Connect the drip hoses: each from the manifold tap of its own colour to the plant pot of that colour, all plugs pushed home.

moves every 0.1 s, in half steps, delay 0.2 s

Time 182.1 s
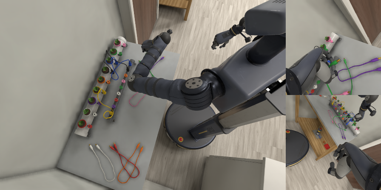C571 R619741418500600500402500478011t518528607i518566608m506544574r490541566l479539560e707650409 L497733408486598484576500435001t518465605i519443607m507455563r490457556l478458551e480686330

L499446486492536508500
L497442484494536510500
L497440484494534510500
L499440486492534510500
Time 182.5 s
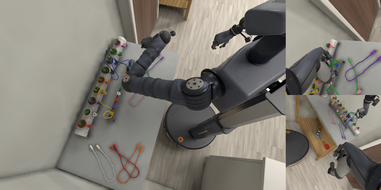C571 R619741418500600500402500478011t518528607i518566608m506544574r490541566l479539560e707650409 L497721405476596484557500418001t518465605i519443607m507455563r490457556l478458551e474679326

L499436486492534512500
L499434486495534514500
L500430488497534514500e481454485
L500426488497532516500e484452489
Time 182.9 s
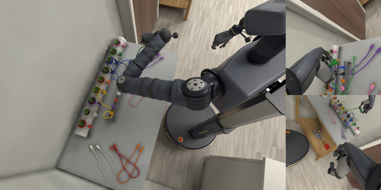C571 R619741418500600500402500478011t518528607i518566608m506544574r490541566l479539560e707650409 L496707402464592487534500406001t518465605i519443607m507455563r490457556l478458551e470671323

L500422488497530518500e486454491
L502418490497530520500e488454492
L500412490497530522500
L502408492499528524500
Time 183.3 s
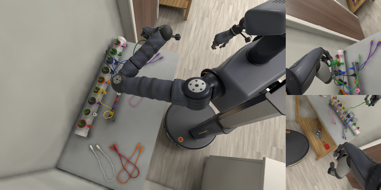C571 R619741418500600500402500478011t518528607i518566608m506544574r490541566l479539560e707650409 L495691400450587495511501401001t518465605i519443607m507455563r490457556l478458551e467661320

L502404492501524526500
L500400494501522528500
L500396496503518530500
L502400496505514530500
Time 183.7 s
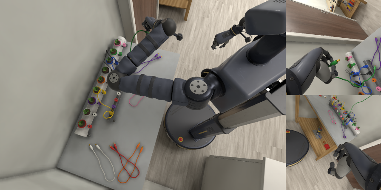C571 R619741418500600500402500478011t518528607i518566608m506544574r490541566l479539560e707650409 L495671398435576506491500400001t518465605i519443607m507455563r490457556l478458551e465651320

L502414498505510526500e504450510
L502432498503506520500
L500452498500502512500
L500468500502500508500t502485493i504517488
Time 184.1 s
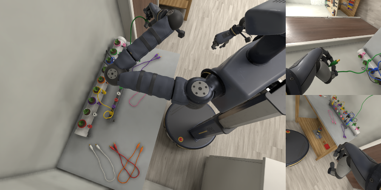C571 R619741418500600500402500478011t518528607i518566608m506544574r490541566l479539560e707650409 L495650398422561515481500402001t518465605i519443607m507455563r490457556l478458551e466641322

L498484500
hold
hold
hold
